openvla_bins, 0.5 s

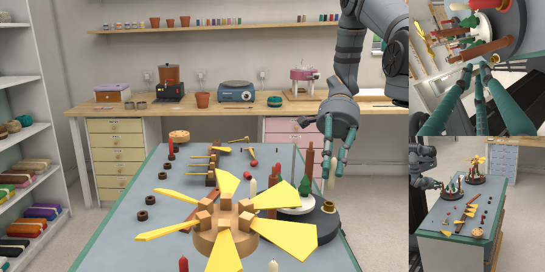R 286 77 695, -35 74 -57, -25 52 82, 20. Base. Camera 1256, -4 -94 -33

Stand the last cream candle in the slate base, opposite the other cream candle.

122 146 116 128 119 124 1 128 128 128
